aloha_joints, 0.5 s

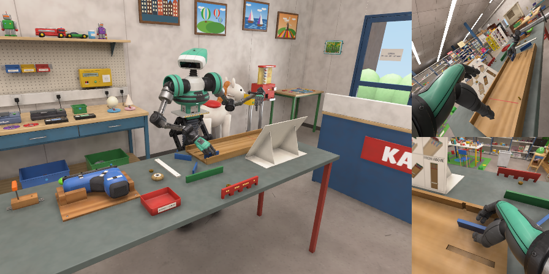R joints 21 39 -16 85 63 -50 17, 565 -254 40, 5 54 -84, 100 -6 2, 31, tips 15 24 124, 23 70 125, 6 70 125, -10 40 62, -22 39 56. L joints -2 39 38 106 106 -87 -55, 397 364 241, 32 -47 -82, -47 67 -57, 96, tips 15 12 123, 21 -106 124, 4 -106 125, -13 -107 122, -28 -104 102. Torso joints 339. Base. Camera 1751 -1271 697, -73 60 -33, 63 78 2
[-0.028, 0.685, 0.660, 1.851, 1.855, -1.526, -0.954, 1.00, 0.015, 0.012, 0.123, 0.021, -0.106, 0.124, 0.004, -0.106, 0.125, -0.013, -0.107, 0.122, -0.028, -0.104, 0.102, 0.366, 0.683, -0.284, 1.488, 1.100, -0.877, 0.298, 0.32, 0.015, 0.024, 0.124, 0.023, 0.070, 0.125, 0.006, 0.070, 0.125, -0.010, 0.040, 0.062, -0.022, 0.039, 0.056, 0.339, 0.000, 0.000, 0.000]

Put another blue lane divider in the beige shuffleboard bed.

[-0.029, 0.685, 0.661, 1.853, 1.856, -1.526, -0.954, 1.00, 0.015, 0.012, 0.123, 0.021, -0.106, 0.124, 0.004, -0.106, 0.125, -0.013, -0.107, 0.122, -0.028, -0.104, 0.102, 0.283, 0.799, -0.189, 1.700, 1.002, -0.955, 0.561, 0.32, 0.015, 0.023, 0.124, 0.023, 0.070, 0.125, 0.006, 0.070, 0.125, -0.010, 0.040, 0.066, -0.021, 0.040, 0.059, 0.339, 0.000, 0.000, 0.000]
